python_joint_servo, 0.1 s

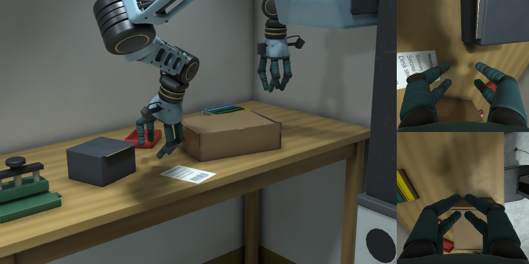R joints 50 41 -57 79 59 -86 -138, 534 -269 950, 3 -1 -100, -98 21 -3, 5, tips 19 -10 131, 19 11 131, -19 10 131, -19 -11 131. L joints 56 26 -91 79 38 -66 -93, 529 130 857, 35 12 -93, 88 30 37, 44, tips 19 30 131, 19 -30 131, -19 -30 131, -19 30 131. Torso joints 842. Base. Camera -599 816 1274, 78 -56 -28, -59 -81 -2
right.servo_j([0.867, 0.714, -1.004, 1.382, 1.033, -1.508, -2.400])
right.gripper.move(0.005)
right.move_thumb(0.019, -0.010, 0.131)
right.move_index(0.019, 0.011, 0.131)
right.move_middle(-0.019, 0.010, 0.131)
right.move_ring(-0.019, -0.011, 0.131)
left.servo_j([0.972, 0.455, -1.595, 1.385, 0.659, -1.150, -1.628])
left.gripper.move(0.044)
left.move_thumb(0.019, 0.030, 0.131)
left.move_index(0.019, -0.030, 0.131)
left.move_middle(-0.019, -0.030, 0.131)
left.move_ring(-0.019, 0.030, 0.131)
torso.move(0.842)
base.move(0.000, 0.000, 0.000)

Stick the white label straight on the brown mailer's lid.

right.move_thumb(0.019, -0.011, 0.132)
left.servo_j([0.942, 0.423, -1.606, 1.313, 0.640, -1.101, -1.630])
left.move_thumb(0.019, 0.031, 0.132)
left.move_index(0.019, -0.031, 0.131)
left.move_middle(-0.019, -0.031, 0.131)
